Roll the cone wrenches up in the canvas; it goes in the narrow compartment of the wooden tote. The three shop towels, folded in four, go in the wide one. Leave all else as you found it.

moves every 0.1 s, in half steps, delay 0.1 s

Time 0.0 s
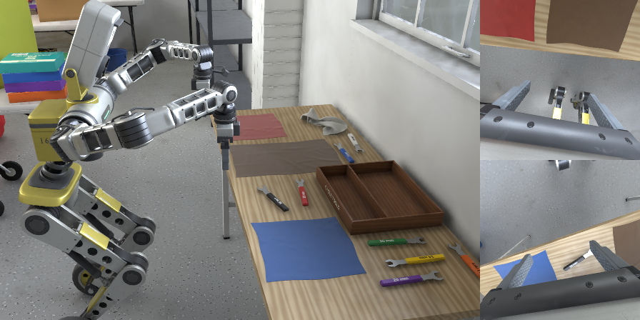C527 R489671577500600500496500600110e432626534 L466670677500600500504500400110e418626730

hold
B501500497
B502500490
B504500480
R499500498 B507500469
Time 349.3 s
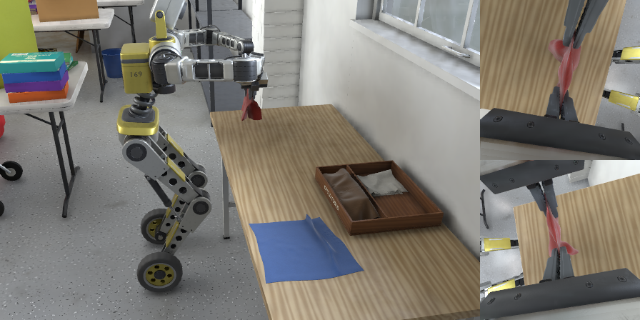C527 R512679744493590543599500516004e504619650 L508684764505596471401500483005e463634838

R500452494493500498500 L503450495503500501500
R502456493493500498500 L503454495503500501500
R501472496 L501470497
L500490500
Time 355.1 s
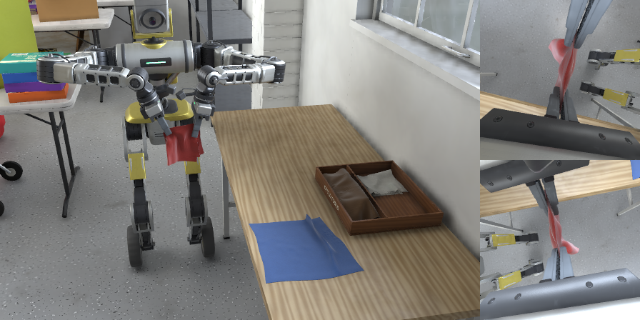C527 R437669624538592508521500402003e345614628 L458674628473596494479500598005e530631675

R502500499 L503500501 B501500490
hold
B504500500
B511500501
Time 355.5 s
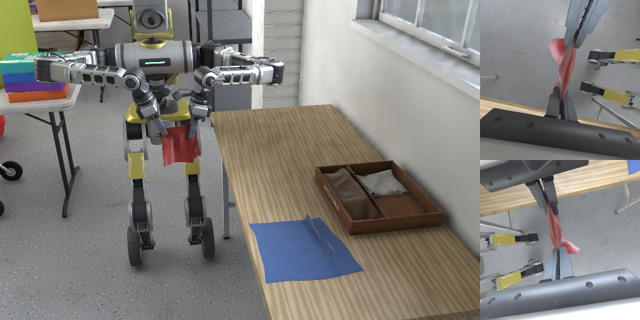C527 R436669623538592507519500402003e343614629 L457674627473596495481500598005e529631672

B519500500
B526500499
B532500499
B538500499
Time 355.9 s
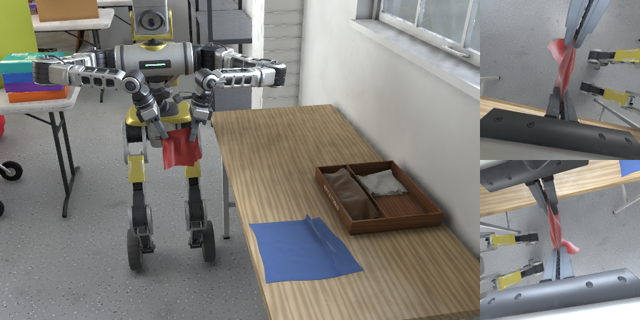C527 R437669612538592507519500402003e345614619 L458674616473596495481500598005e531631662

B544500500
B550500500
B554500499
B558500499
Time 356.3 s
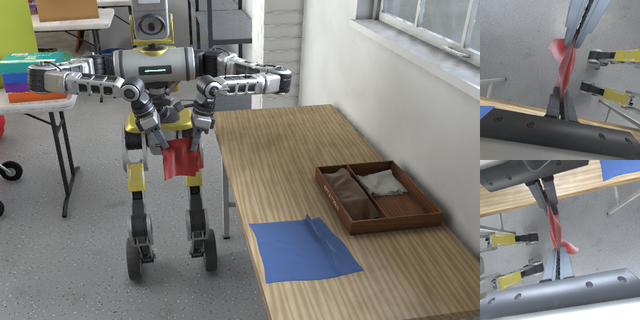C527 R441669592538592507519500402003e348614598 L462674596473596495481500598005e534631641

B562500499
B566500499
B569500499
B571500499
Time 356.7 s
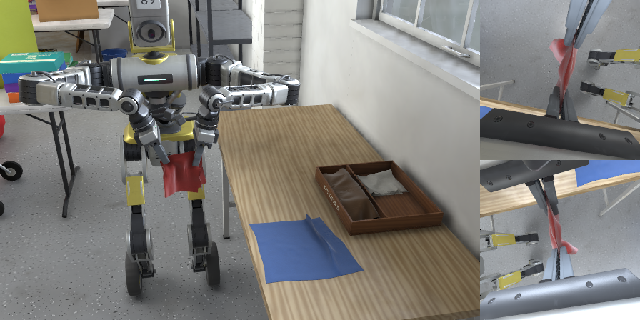C527 R445669564538592507519500402003e353614571 L466674568473596495481500598005e539631614

B573500499
B574500499
B574500499
B573500499
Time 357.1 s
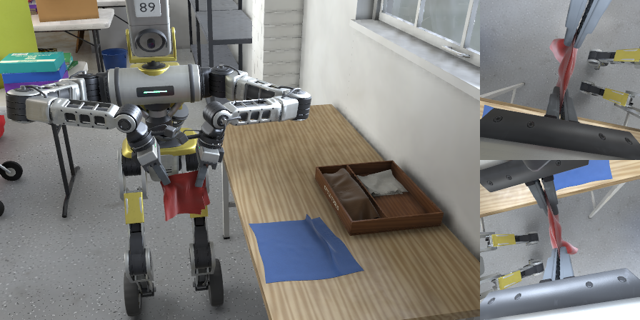C527 R450669533538592507518500402003e358614540 L471674537473596495482500598005e544631582

B572500499
B571500499
B568500499
B565500499
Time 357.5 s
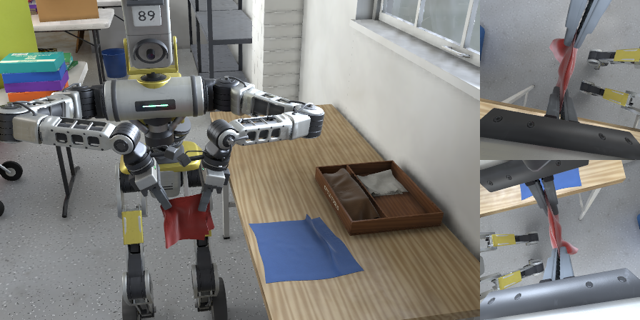C527 R455669503538592507518500402003e362614510 L476674507473596495482500598005e548631552

B562500499
B558500500
B553500500
B548500499
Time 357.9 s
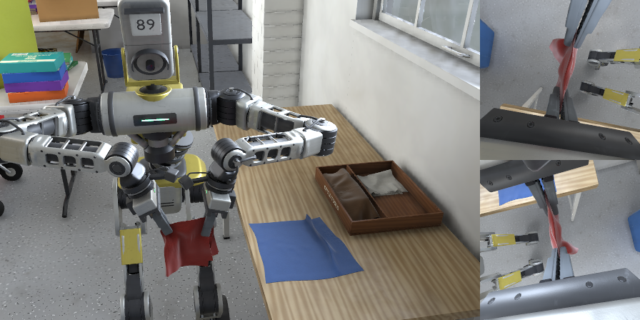C527 R459669478538592507518500402003e366614485 L479674482473596495482500598005e552631527

B543500499
B537500499
B530500500
B524500500
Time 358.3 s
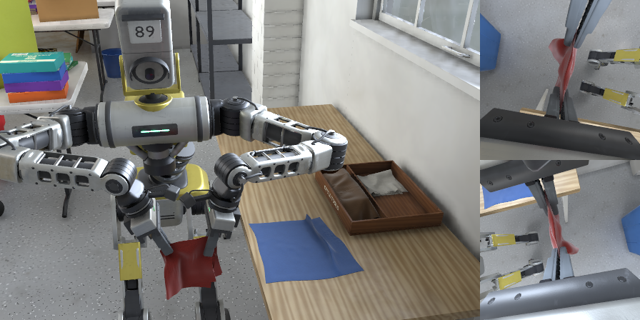C527 R461669461538592507518500402003e369614470 L482674465472596495482500598005e555631510

B517500500
B511500500
hold
B501500504
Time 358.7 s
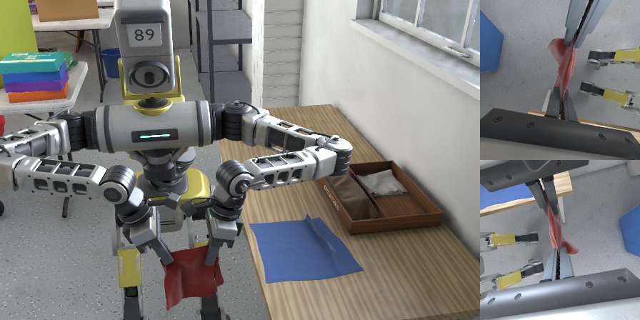C527 R462669456538592507518500402003e369614464 L483674460472596495482500598005e556631505

B500500510
B501500518
B502500525
B503500532
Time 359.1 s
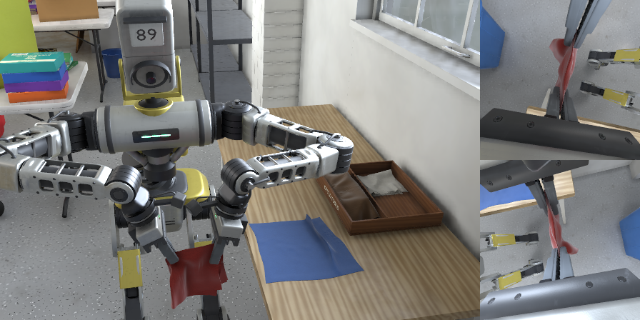C527 R466669457538592509523500403003e374614461 L487674462473596494477500597005e558631510

R502500499 L503500501 B503500539
B504500545
B504500551
R500500500 B504500556
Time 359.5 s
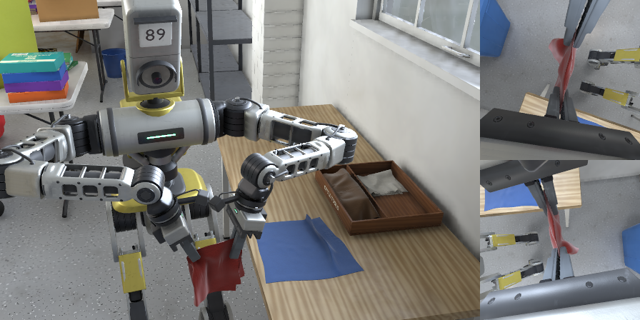C527 R480669460537592514535500406003e388614451 L500674468474596490465500594005e563631525

L500500500500498500500 B505500562
B505500566
R500500500500498500500 L502500499 B506501571
B506501575
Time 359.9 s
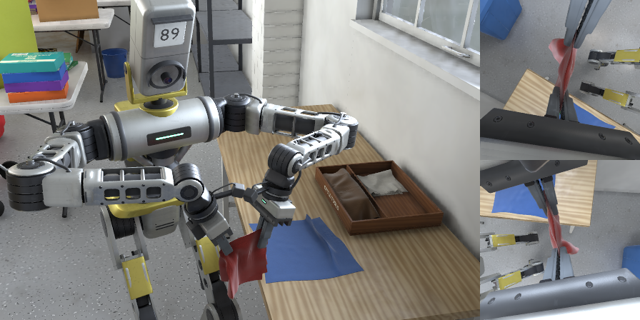C527 R498669467533592521553500415003e410614441 L516674479476596485447500585005e568631547

B506500578
R500500500 B506500580
B506501583
L501500502 B506501585
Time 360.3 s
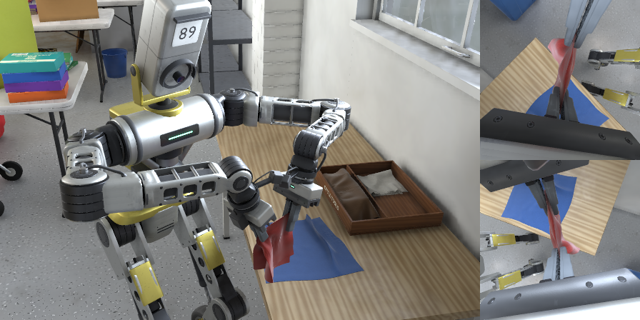C527 R519669481527592528572500430003e439614434 L533674496480596480428500570005e567631575

R501500502 B506500585
B507500585
B507501585
B507501585
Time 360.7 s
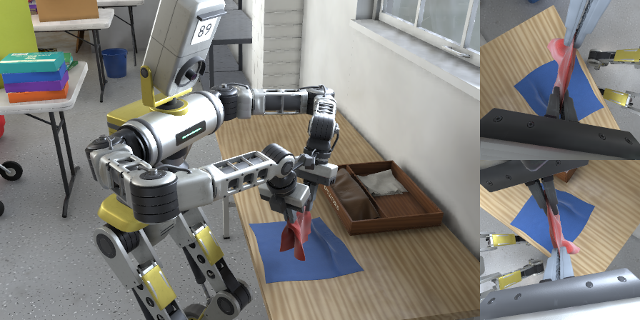C527 R536669500519592534587500451003e471614435 L546674519486596476413500549005e559631604

B506500583
B506500581
B506501578
B506501575
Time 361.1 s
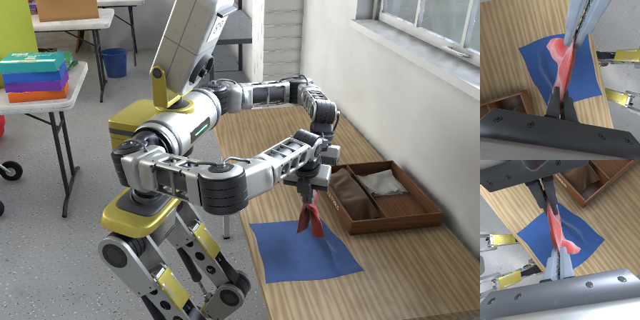C527 R547669522510592538596500473003e500614443 L553674543492596473404500527005e545631628

B505500571
B505500567
B505500562
B504500556
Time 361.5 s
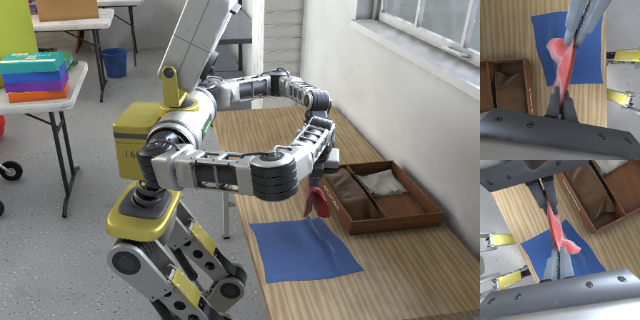C527 R553669542503592539600500493003e522614455 L554674563498596472400500507005e529631645

Re498490501 B504500551
R499500498 L499498498 B503500545
B503500539
R499500498 B503500532
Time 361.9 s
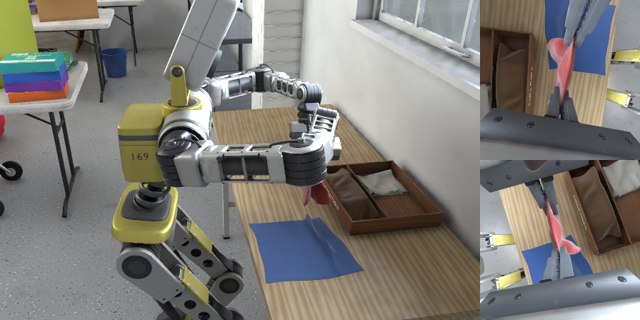C527 R554669556497592539600500507004e535613466 L552674577502596472400500493005e516631655

B502500525
B501500518
R499500498 L501500497 B501500511
hold
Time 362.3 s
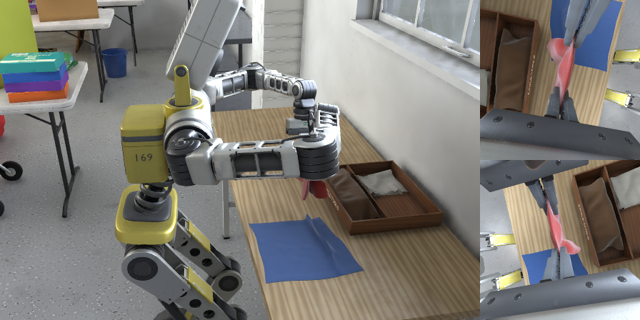C527 R554669562495592539599500513004e541613470 L551674583504596472401500487005e510631658

hold
hold
hold
hold
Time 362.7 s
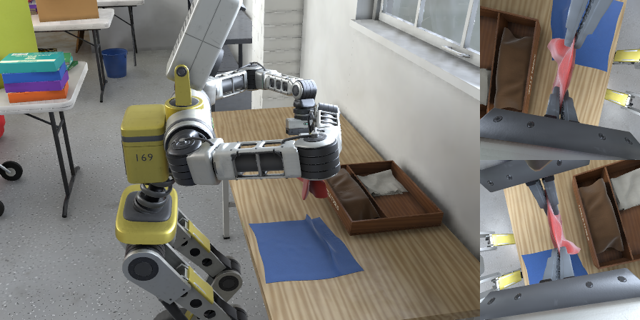C527 R554669562495592539599500513004e541613470 L551674583503596472401500487005e511631658

hold
hold
hold
hold
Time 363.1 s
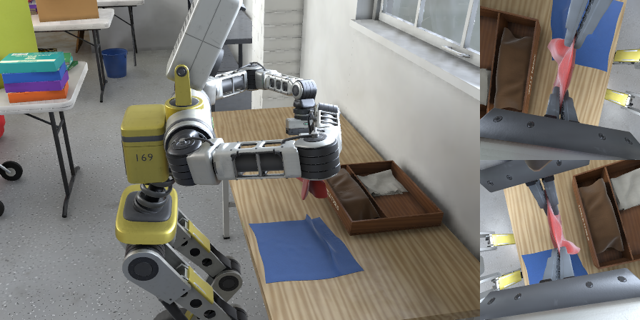C527 R554669562495592539599500513004e541613470 L551674583503596472401500487005e511631658

hold
hold
hold
hold
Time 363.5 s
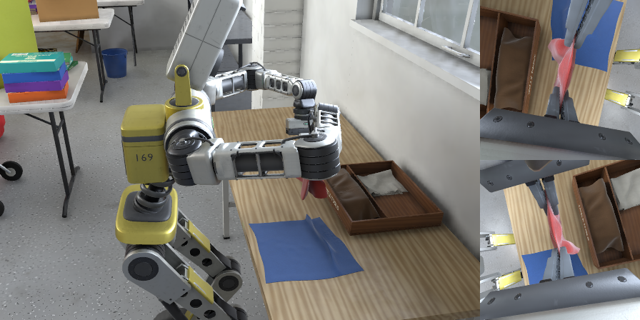C527 R554669562495592539599500513004e541613470 L551674583503596472401500487005e511631658

B502500501
B511500508
B524500517
B533501523
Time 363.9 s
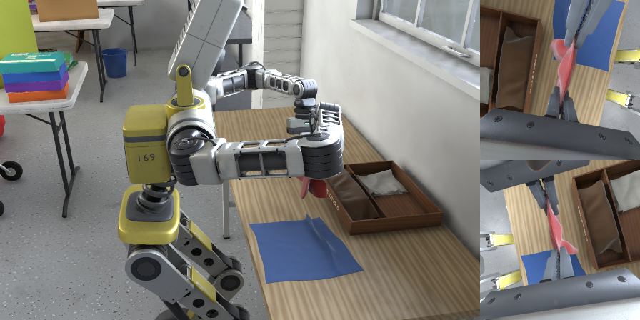C527 R558669565494592539599500515004e547613473 L555674585504596473401500485005e513631660

B530501521
B517500513
hold
hold
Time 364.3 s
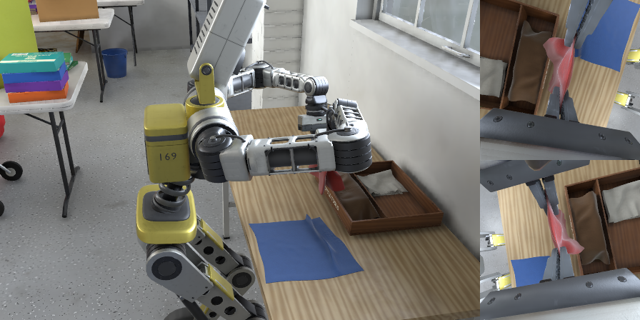C527 R566669570492592538598500520004e559613478 L562674591505596472402500481005e516631663

hold
hold
hold
hold
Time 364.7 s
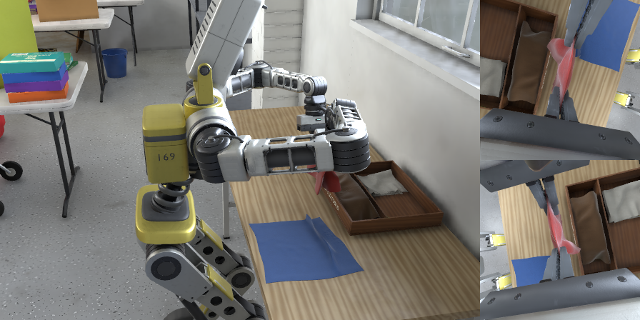C527 R565669570492592538598500519004e558613478 L561674591505596473402500481005e516631663

hold
hold
hold
hold
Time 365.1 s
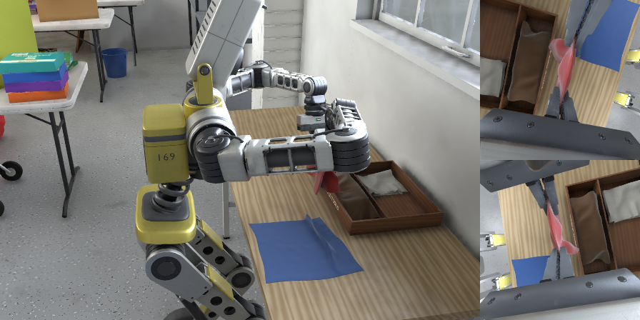C527 R565669570492592538598500519004e558613478 L561674591505596473402500481005e516631663

hold
hold
R529500493500500494500 L529500493500500494500
R559498486503500489500 L561502487503500489500
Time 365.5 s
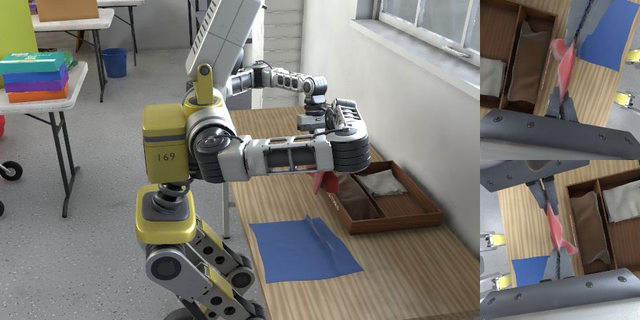C527 R567669570494592538598498519004e558613478 L563674590507596473402502481005e517631663

R572498484502502487500 L574502483504502486500
R571498485502502487500 L573500486502502485500
R571498485502502485500 L573500486502500485500
R572498484504502484500 L575502485502500485500
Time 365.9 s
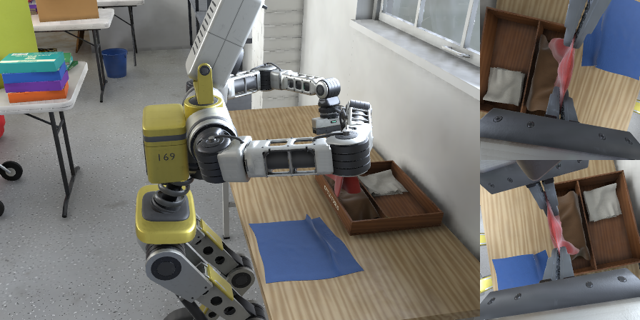C527 R583669566503592540598488518003e558614476 L579674587516595474402511482005e524631656

R571498485504500486500 L573502486504500486500
R569498485504500486500 L571502486504500484500e527492466
R567500488502502485500 L569502487504500484500
R566502490502502485500 L568504490504500484500
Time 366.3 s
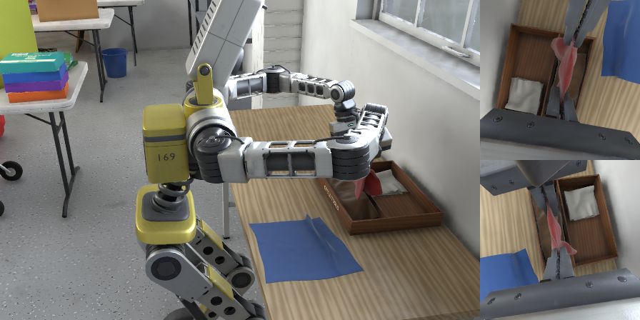C527 R597669563513590542596478517003e558616475 L595675584525594477404522483005e530630648

R562506491504500484500e501500504 L565506493502502485500
R559508494504500484500e501504504 L561510496502500485500
R557508495503500482500 L560510496503500482500
R556510497501500483500 L558512497503500482500
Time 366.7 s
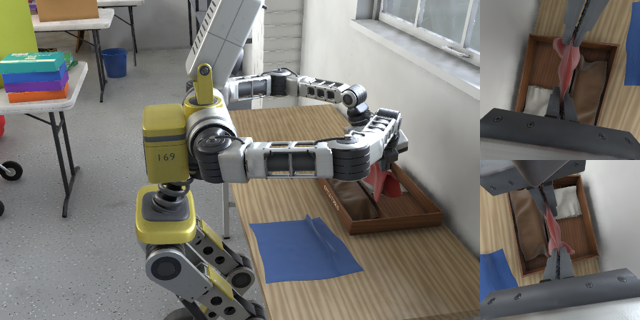C527 R610670561523587544593467516003e559618477 L608677582536591478407533484005e534632642

R556512497504500484500 L556512499503500482500
R554512498504500484500 L554512500503500482500
R552514499504500484500 L554512500504500484500
R552512501503502482500 L554512500504500484500
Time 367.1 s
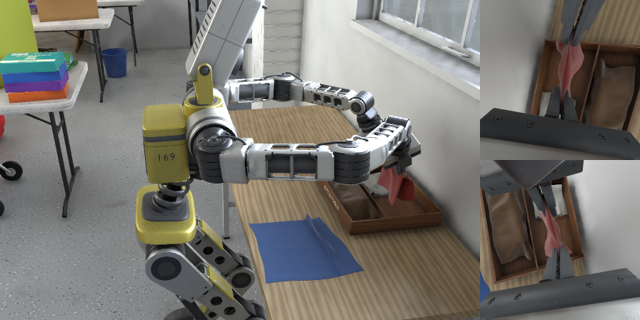C527 R622673561533583546589456515003e560622479 L620679582546587480411544485005e537634636

R554514500503502482500 L556512499503498482500
R550512499502500485500 L552510499503500482500
R531506499501500491500 L532506501
R510502499501500496500 L511502501
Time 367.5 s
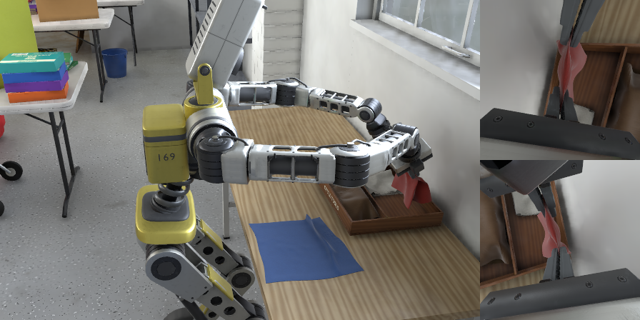C527 R632675561541578547584448514003e561625482 L630681582554582481416553486005e539636631

hold
hold
hold
hold
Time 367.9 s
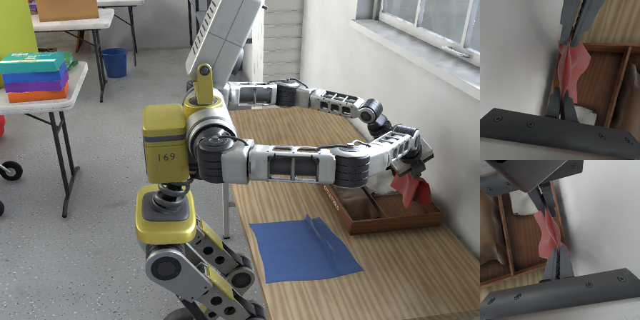C527 R632675561541578547584447514003e561625482 L630681582555582481416553486005e539636630

hold
L500498500
hold
hold
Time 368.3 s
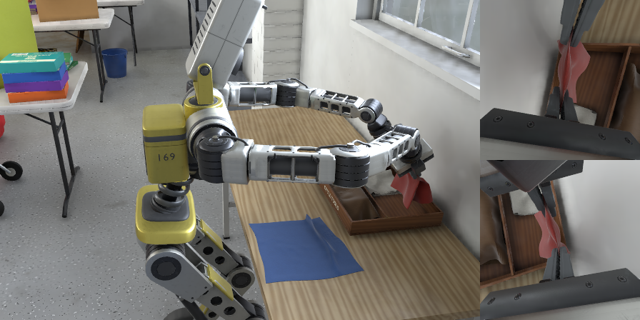C527 R632675561541578547584447514003e561625482 L630681582555582481416553486005e539636630

hold
hold
hold
hold
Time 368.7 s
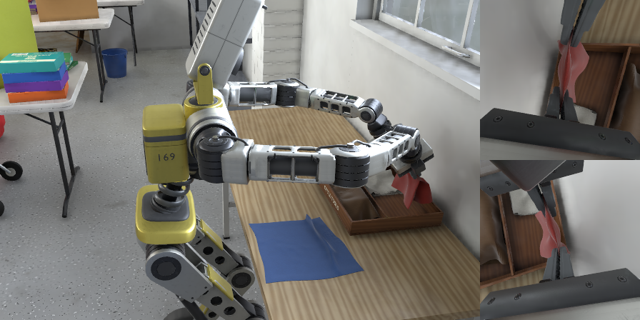C527 R632675561541578547584447514003e561625482 L630681582555582481416553486005e539636630

hold
hold
hold
hold
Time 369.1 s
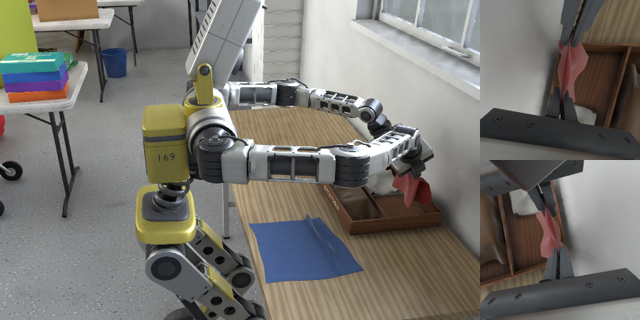C527 R632675561541578547584447514003e561625482 L630681582555582481416553486005e539636630

hold
hold
hold
hold
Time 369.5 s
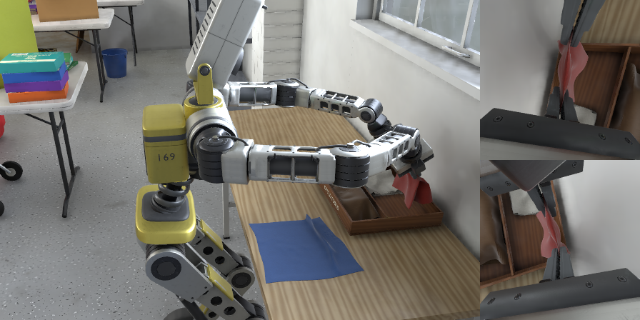C527 R632675561541578547584447514003e561625482 L630681582555582481416553486005e539636630

R502512499 L502512499499500498500
R504526499499500498500 L502524499
R504532499 L504530499501500497500
R506530498501500496500 L506526498501500496500
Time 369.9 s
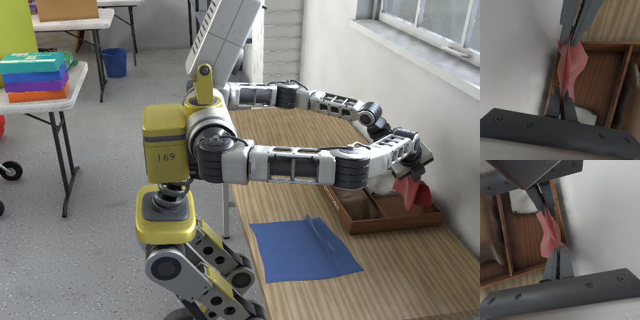C527 R632680561542578547583447514003e561627482 L631685582555581481417554486005e539638630

R513524500502500493500 L511524501500500494500
R520518502502500493500 L518520503502500493500
R526510504501500491500 L525512505501500491500e506502486
R535504506502500487500 L531508505502500487500
